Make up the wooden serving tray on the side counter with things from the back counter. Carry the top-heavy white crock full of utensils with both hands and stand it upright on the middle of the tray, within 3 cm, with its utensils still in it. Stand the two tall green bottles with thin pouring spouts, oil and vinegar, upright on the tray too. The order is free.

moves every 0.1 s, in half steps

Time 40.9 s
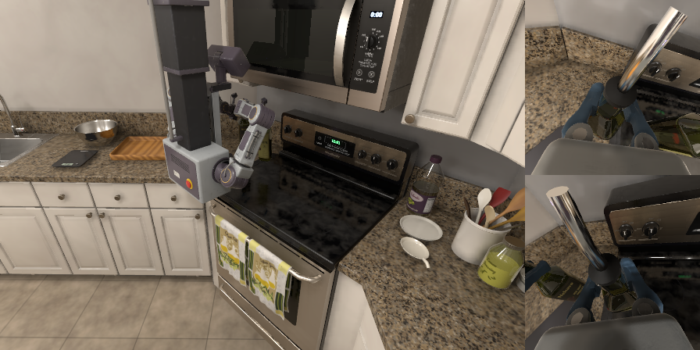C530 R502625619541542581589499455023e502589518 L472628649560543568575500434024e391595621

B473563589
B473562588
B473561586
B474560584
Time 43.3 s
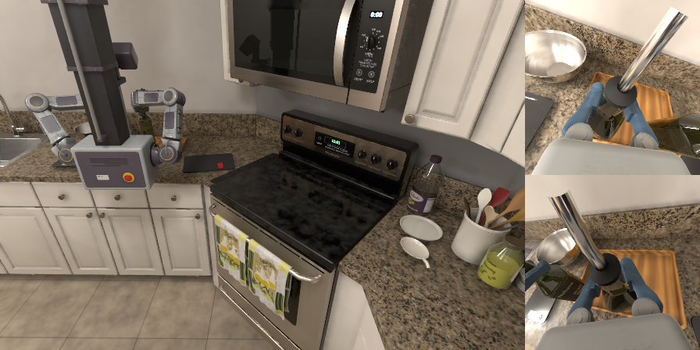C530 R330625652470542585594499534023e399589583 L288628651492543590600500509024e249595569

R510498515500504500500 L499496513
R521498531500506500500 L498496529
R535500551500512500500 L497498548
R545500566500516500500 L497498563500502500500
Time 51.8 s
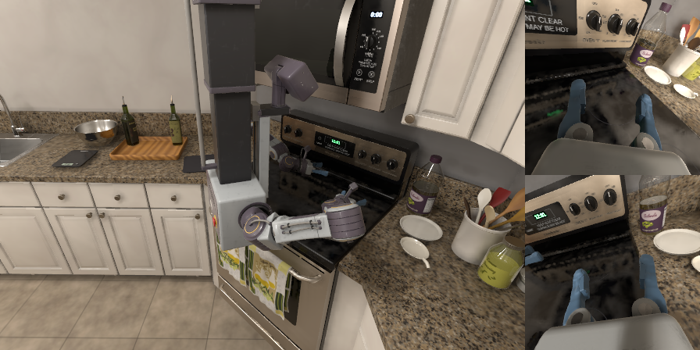C530 R597660480568520571572501431072e555615388 L580660540597521510511500401072e490619578

B504457451
B504462457
B503468464
B503474471
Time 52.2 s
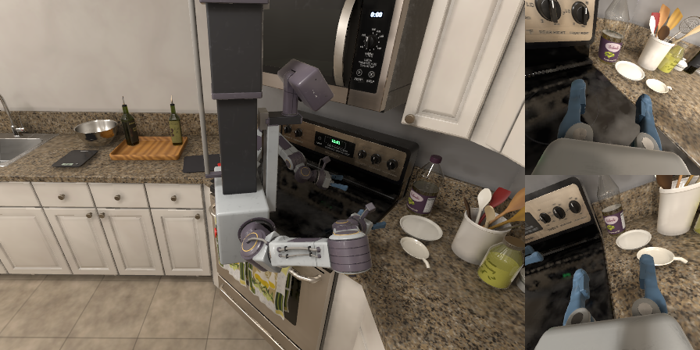C530 R604660449576520562563500422072e551615364 L595660511598521498498500400072e510619560

B502480478
B502486484
B501493491
B504497496
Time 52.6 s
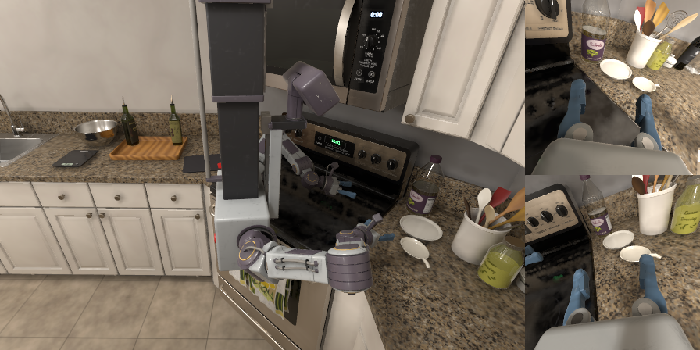C530 R605660437579520558559500419072e548615354 L599660499598521493493500400072e517619552

B513498497
B526496494
B540494490
B552492487
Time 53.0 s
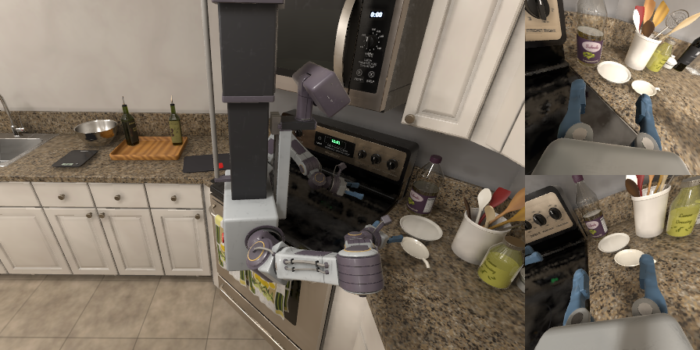C530 R614660435580520556557501418072e556615353 L609660497597521491491500400072e528619551

B560491484
B563490483
B563490483
B560490484
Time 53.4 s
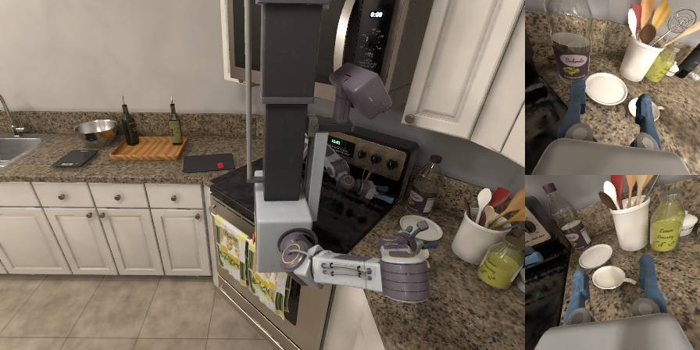C530 R640660428583520553554501416072e577615348 L638660490597521487486500401072e559619548

B554491486
B544493489
B527495492
B510498495
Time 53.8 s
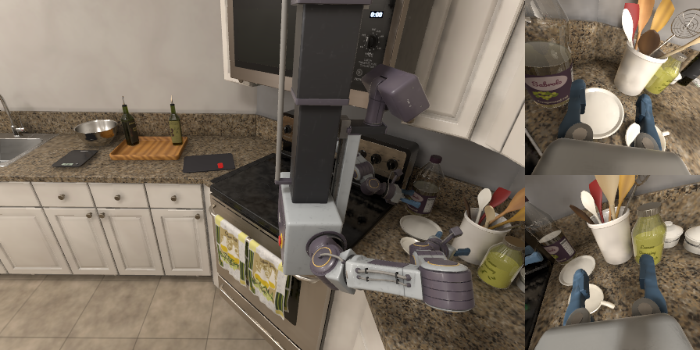C530 R659659421584520550551500414072e593615344 L659659483596520483483500401072e582619544

hold
hold
hold
hold
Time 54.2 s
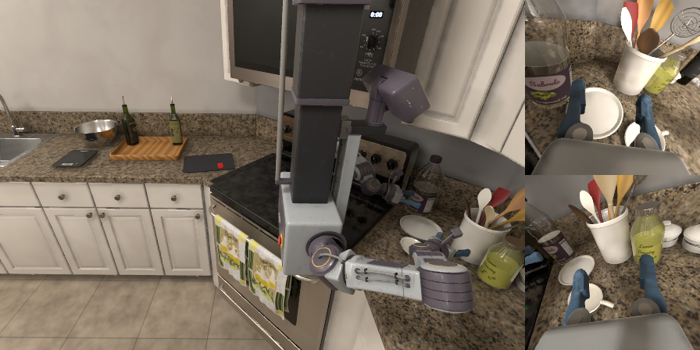C530 R658660421585520549550501414072e593615344 L658660483596521483483500402072e582619544

hold
hold
hold
R512502508500496500500 L523504499499500498500
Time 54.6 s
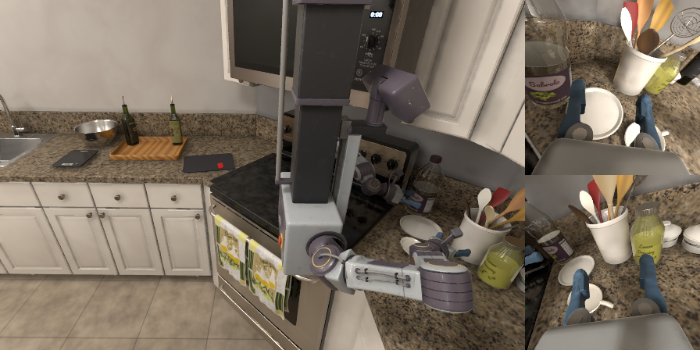C530 R658660421585520549550501414072e593615344 L658660483596521483483500402072e582619544

R524506516501494497500 L547506499500502494500
R543510528501490497500 L584512499498504490500
R555514536503486497500 L607512499497504488500
R564516542502482495500 L624516498497506486500
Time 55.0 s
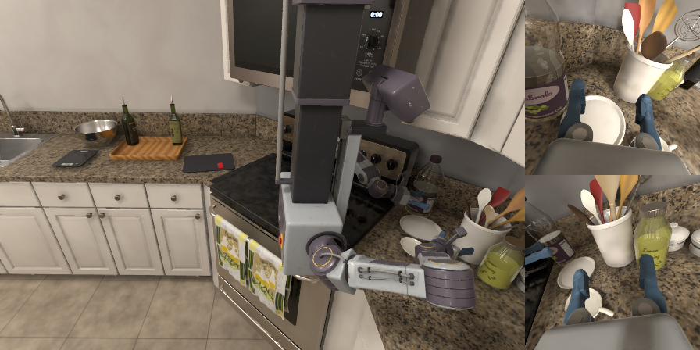C530 R663661424583519553554501416072e597617347 L669661483597517482482500402072e588621541

R569516544502480495500 L632516497498506484500
R570516546502480495500 L634516497498506484500
R570516546504482494500 L631514496499506486500
R569514544503484497500 L624510494497504488500e561546437
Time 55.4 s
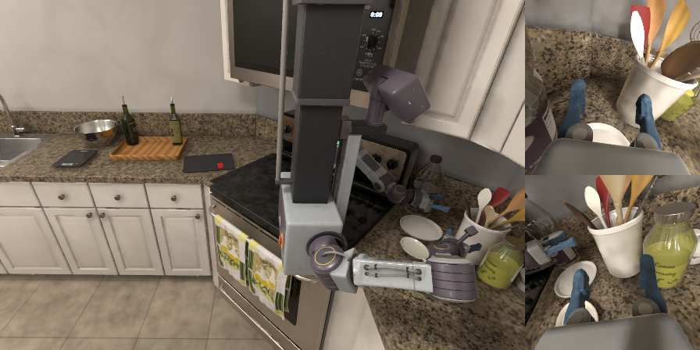C530 R675664431577516562562500422072e604622354 L690664482597509479479500402072e599626531

R567512540503488497500 L617508492
R565508535 L608504492
R559504530 L600502493499500498500
R551502525500498500500 L586500494
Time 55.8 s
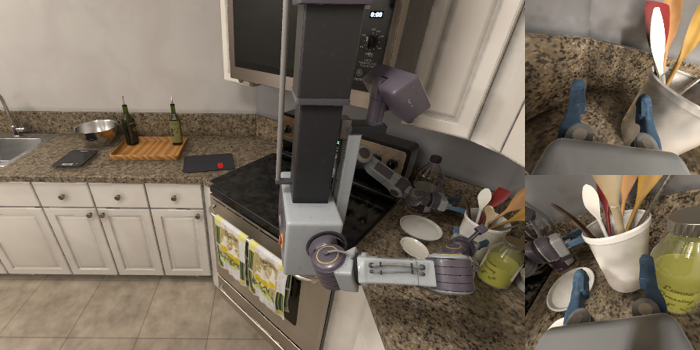C530 R685665437574514566567500425072e609627362 L708665481597506478478500403072e608633520

R540500521 L567500495
R527500513 L542500497
L521498498500500500500
hold
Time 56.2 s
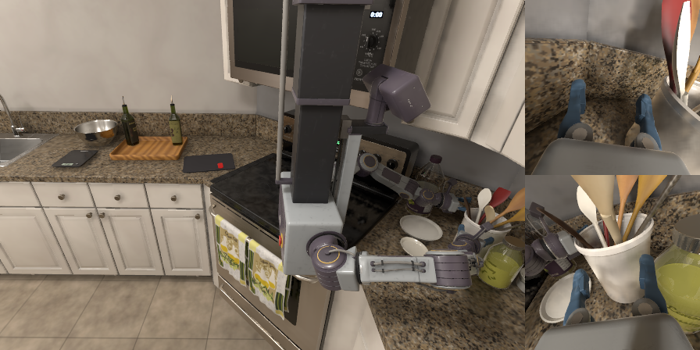C530 R691665440573514566567500426072e611629367 L717665481597505478478500403072e611638514

hold
hold
hold
R508500503 L500500496
R516500507 L498502490
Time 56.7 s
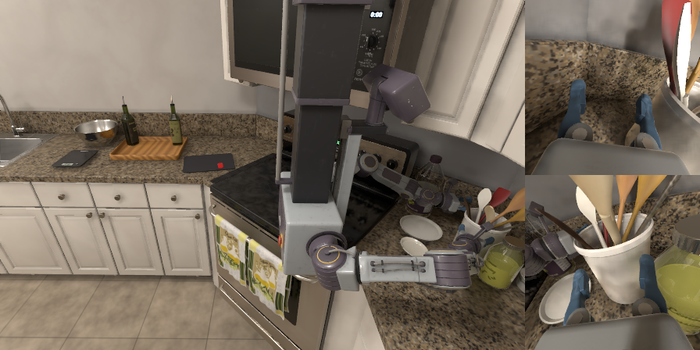C530 R691665440574514566567500426072e611629367 L717665480597505478478500403072e611638513

R522500513 L496502484
R523500515502500499500 L493502483
R521500515 L492500484
R514502514 L492498484
